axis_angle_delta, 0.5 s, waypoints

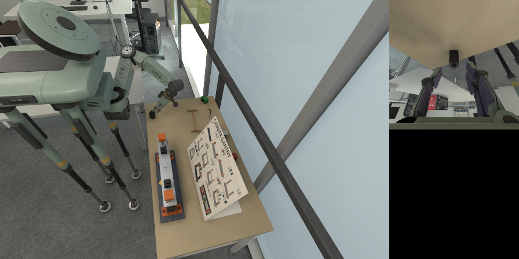R 428 139 113, -51 24 -83, -43 -90 0, 52. Base. Camera 510 -777 939, 12 64 -76, 99 -14 4

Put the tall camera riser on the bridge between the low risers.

position: -3.5 1.7 -6.6; rotation: 0.86 -0.50 0.02 0.5
base: 0.0 0.0 0.0
